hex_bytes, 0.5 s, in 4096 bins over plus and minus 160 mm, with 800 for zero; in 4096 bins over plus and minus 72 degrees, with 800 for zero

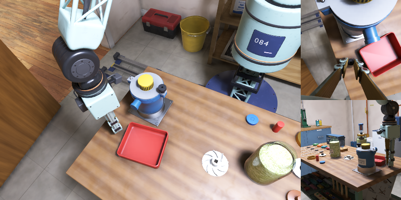R -202 642 332, 0 100 0, 54 0 -84, 25. Camera 1481, -9 83 55, 99 11 0

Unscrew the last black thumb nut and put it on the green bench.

8008007B6800800800C67
